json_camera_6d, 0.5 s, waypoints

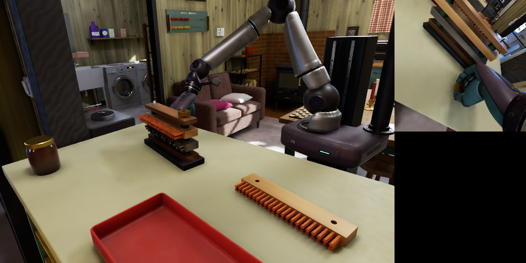R -44 -7 933, 5 94 35, -66 29 -69, 24, tips 15 28 124, 22 67 125, 4 68 125, -13 63 122, -27 65 109. Base. Camera 1294, -4 -93 -35
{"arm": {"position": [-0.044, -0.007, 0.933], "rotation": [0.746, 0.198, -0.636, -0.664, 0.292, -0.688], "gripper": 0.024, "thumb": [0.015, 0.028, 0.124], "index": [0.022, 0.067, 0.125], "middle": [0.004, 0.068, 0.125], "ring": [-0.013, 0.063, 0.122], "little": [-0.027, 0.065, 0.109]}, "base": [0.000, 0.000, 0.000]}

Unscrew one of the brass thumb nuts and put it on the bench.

{"arm": {"position": [-0.044, -0.004, 0.934], "rotation": [0.747, 0.200, -0.634, -0.663, 0.292, -0.689], "gripper": 0.009, "thumb": [0.017, 0.046, 0.118], "index": [0.021, 0.055, 0.121], "middle": [0.004, 0.060, 0.122], "ring": [-0.013, 0.063, 0.122], "little": [-0.027, 0.065, 0.109]}, "base": [0.000, 0.000, 0.000]}
